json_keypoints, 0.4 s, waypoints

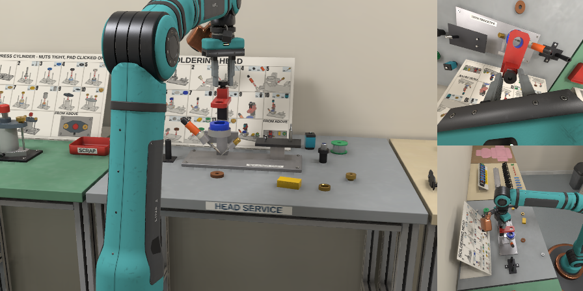R 695 169 222, 0 0 -100, -77 63 0, 33. Camera -568 -568 468, 82 49 -28, 51 -86 0
{"arm": {"points": [695.0, 169.2, 342.1, 715.4, 152.2, 222.1, 674.2, 185.8, 222.1]}}

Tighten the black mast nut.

{"arm": {"points": [695.6, 170.1, 342.2, 719.5, 179.7, 222.0, 670.8, 158.3, 222.4]}}
